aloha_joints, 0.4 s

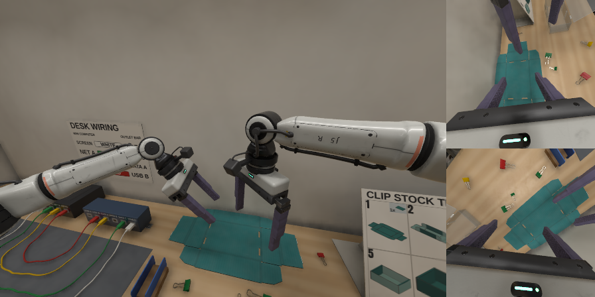R joints 111 8 -98 78 -69 89 -64, 474 4 207, 1 0 -100, 75 66 1, 128. L joints 84 52 -75 95 110 -69 -46, 525 135 188, 15 -61 -78, -99 -11 -10, 80. Torso joints 305. Base. Camera 161 20 534, 91 20 -36, 22 -98 0
[1.469, 0.914, -1.307, 1.658, 1.917, -1.201, -0.805, 0.63, 1.944, 0.146, -1.717, 1.353, -1.202, 1.560, -1.113, 1.00, 0.305, 0.000, 0.000, 0.000]

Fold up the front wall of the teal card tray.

[1.434, 0.803, -1.386, 1.460, 1.874, -1.160, -0.843, 0.63, 1.856, 0.081, -1.810, 1.318, -1.263, 1.428, -0.799, 1.00, 0.303, 0.000, 0.000, 0.000]
